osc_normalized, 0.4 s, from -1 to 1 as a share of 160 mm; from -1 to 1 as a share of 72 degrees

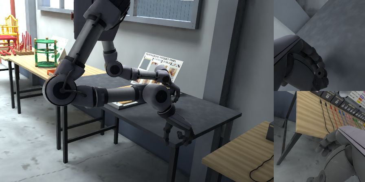R 293 -331 145, 0 0 -100, 100 0 0, 56, tips 15 11 124, 24 82 125, 5 82 125, -11 40 66, -27 38 59. L 536 329 65, 0 0 -100, -96 -28 0, 18, tips 15 -29 124, 22 -62 125, 5 -63 125, -12 -41 58, -27 -39 53. Base. Camera -79 -1129 613, 23 92 -30, 97 -22 7

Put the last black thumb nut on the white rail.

[0.000, 0.000, 0.000, 0.000, 0.000, 0.000, -0.17, 0.000, 0.000, 0.000, 0.000, 0.000, 0.000, 0.000, 0.000, 0.000, 0.000, 0.000, 0.000, 0.000, 0.000, 0.000, -0.653, 0.094, 0.101, -0.005, -0.001, 0.497, 0.93, 0.000, 0.000, 0.000, 0.000, 0.000, 0.000, 0.000, 0.000, 0.000, -0.001, -0.005, -0.007, -0.002, -0.007, -0.011, 0.000, 0.000, 0.000]
